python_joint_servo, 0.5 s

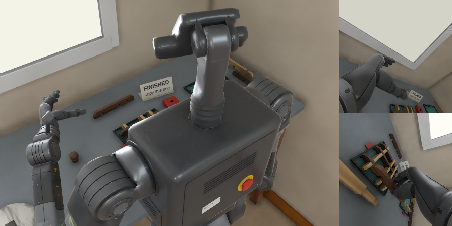R joints -4 12 -32 132 -29 -95 7, 332 -179 110, 8 -46 -88, 99 15 0, 7, tips 15 38 125, 22 61 125, 3 60 125, -10 40 66, -21 39 60. L joints 6 25 -10 117 -132 34 -121, 492 121 278, 35 -91 -22, -93 -33 -13, 96, tips 15 12 123, 21 -106 124, 4 -106 125, -13 -107 122, -28 -104 102. Torso joints 367. Base. Camera -380 368 1057, 58 -43 -69, -58 -81 2
right.servo_j([-0.071, 0.214, -0.563, 2.311, -0.515, -1.652, 0.125])
right.gripper.move(0.007)
right.move_thumb(0.015, 0.038, 0.125)
right.move_index(0.022, 0.061, 0.125)
right.move_middle(0.003, 0.060, 0.125)
right.move_ring(-0.010, 0.040, 0.066)
right.move_little(-0.021, 0.039, 0.060)
left.servo_j([0.112, 0.444, -0.168, 2.047, -2.303, 0.585, -2.104])
left.gripper.move(0.096)
left.move_thumb(0.015, 0.012, 0.123)
left.move_index(0.021, -0.106, 0.124)
left.move_middle(0.004, -0.106, 0.125)
left.move_ring(-0.013, -0.107, 0.122)
left.move_little(-0.028, -0.104, 0.102)
torso.move(0.367)
base.move(0.000, 0.000, 0.000)

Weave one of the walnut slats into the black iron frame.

right.servo_j([-0.020, 0.333, -0.405, 2.328, -0.230, -1.597, -0.007])
right.gripper.move(0.000)
right.move_thumb(0.015, 0.052, 0.120)
right.move_index(0.022, 0.056, 0.123)
right.move_middle(0.004, 0.054, 0.122)
left.servo_j([0.112, 0.443, -0.168, 2.048, -2.303, 0.585, -2.103])
